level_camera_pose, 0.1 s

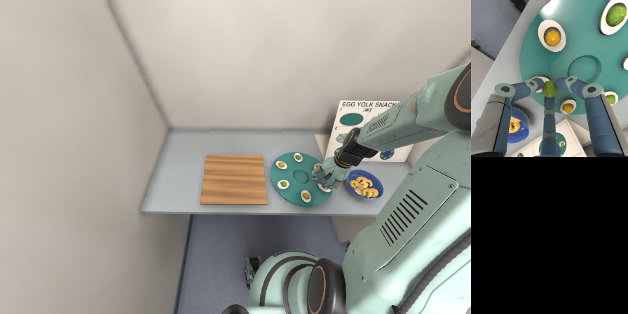R 370 601 304, 0 100 1, -18 -1 98, 22, tips 0 -19 146, 17 10 146, -16 9 146. Base. Head 0 54. Camera 642, 0 81 58, 100 0 0
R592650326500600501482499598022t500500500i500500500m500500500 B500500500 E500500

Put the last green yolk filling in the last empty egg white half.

R601654327500600501485499599007t500504498i494497497m505497498 E499500
